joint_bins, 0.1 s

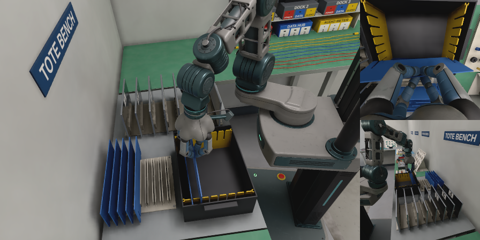R joints 21 -79 8 113 1 56 -2, 403 235 180, 4 4 -100, 52 85 6, 4, tips 0 -11 156, 11 0 157, 0 12 156, -11 0 156. Torso joints 591. Base. Camera 348 709 795, 13 -70 -70, -99 -12 -7

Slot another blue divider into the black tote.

131 125 137 129 128 118 128 0 128 128 128 128 128 128 128 128 128 128 128 128 128 128 128 128
